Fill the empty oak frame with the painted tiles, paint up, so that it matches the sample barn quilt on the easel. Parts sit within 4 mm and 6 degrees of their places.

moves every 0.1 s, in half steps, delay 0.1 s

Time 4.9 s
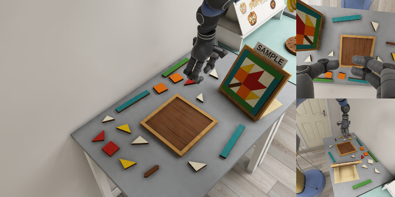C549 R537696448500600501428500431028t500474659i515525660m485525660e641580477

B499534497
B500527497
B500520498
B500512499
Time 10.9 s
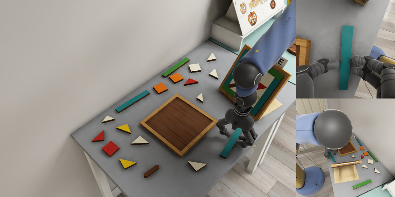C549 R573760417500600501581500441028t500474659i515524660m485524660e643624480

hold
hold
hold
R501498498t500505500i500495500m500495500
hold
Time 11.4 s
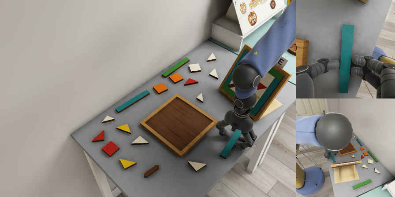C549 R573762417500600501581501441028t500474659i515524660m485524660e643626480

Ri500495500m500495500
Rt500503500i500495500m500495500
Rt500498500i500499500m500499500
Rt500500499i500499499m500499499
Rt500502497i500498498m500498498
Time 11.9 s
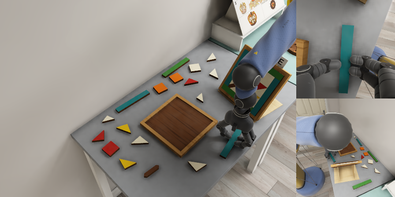C549 R573762417500600501581501441019t500477659i515519660m485519660e643626480

Rt500504499i500497499m500497499
Rt500504499
hold
hold
R499488497
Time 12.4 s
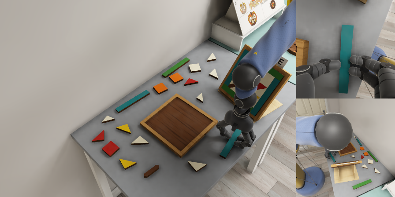C549 R573762417500600501581501441019t500478659i515519660m485519660e643626480

R496478498501498498500
R479468500500488500500e496474495
R459460505500478500500
R437460506500466500500
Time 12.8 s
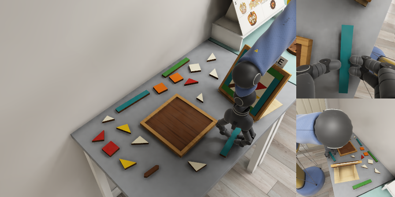C549 R571758418500600501583501445019t500478659i515519660m485519660e642622480

R419464510500456500500
R405476514500450500500e436478488
R397490514500444500500e424484485
R392498514502442501500e421496486
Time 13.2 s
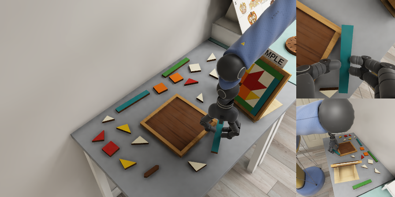C549 R554751420500600501596500473019t500478659i515519660m485519660e630616477

R392498514501442503500e425498484
R395496513499442502500e428494481
R394496515501442503500e427496478
R394500515501442503500e427498476
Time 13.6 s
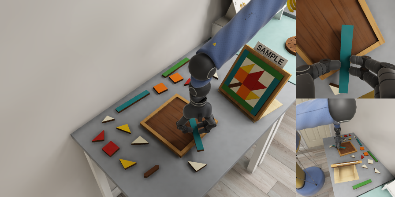C549 R530751424501600501598499518019t500478659i515519660m485519660e611613473

R397502514501444503500e426500473
R408508513501450503500e436506476
R424514510501458503500e444510478
R446514507501470503500e460512485
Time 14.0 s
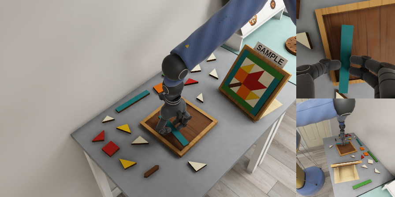C549 R508752428500600501582499557019t500478659i515519660m485519660e594613467

R463508505501480503500e475510491
R484504500e489506496
hold
R499496497
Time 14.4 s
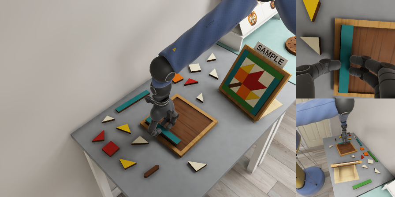C549 R499755429500600500572500570019t500478659i515519660m485519660e587614464

hold
hold
hold
R497498496502498501500
hold
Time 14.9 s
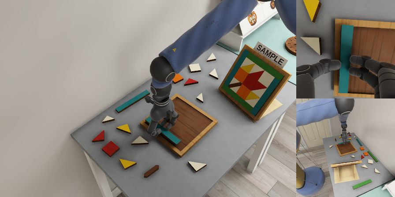C549 R499754429499600500572500570019t500478659i515519660m485519660e587613464

R497500496500500500500
hold
R499504497
R501506498
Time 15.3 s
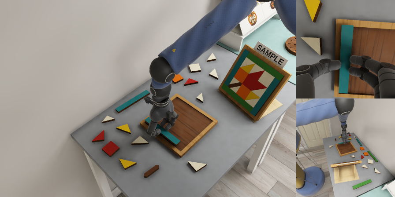C549 R498755429499600501571500570019t500478659i515519660m485519660e586614463

R501508498
R499506497
R499506497
R499504497
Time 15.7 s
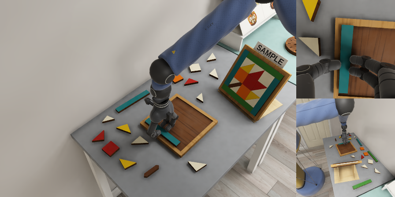C549 R498757429499600501571500570019t500478659i515519660m485519660e586615464

R496500498
R496498498
hold
hold
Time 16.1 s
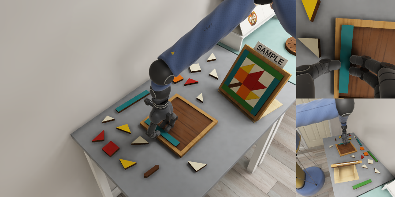C549 R498758429499600501571500570019t500478659i515519660m485519660e585616463

hold
Rt500502499i500498499m500498499
R499496497t500501500i500499500m500499500
Rt500498500i500502500m500502500
Rt500497500i500503500m500503500
Ri500504500m500504500
Rt500499500
hold
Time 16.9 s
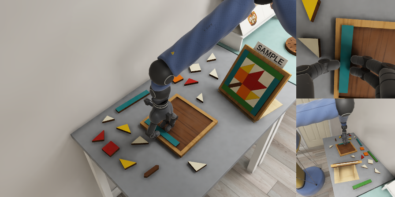C549 R497758429499600501571500570025t500475659i515522660m485522660e585616463

hold
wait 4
R499486497t500499500i500502500m500502500
R503474499
R516466513
